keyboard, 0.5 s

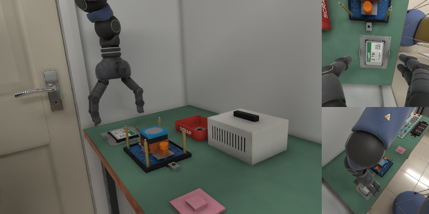R -154 192 711, 0 100 0, -87 0 -49, 128, tips 0 -76 176, 15 74 178, -15 75 178. Camera 277, -2 25 97, 100 8 0

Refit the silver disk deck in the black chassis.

> f13 x1
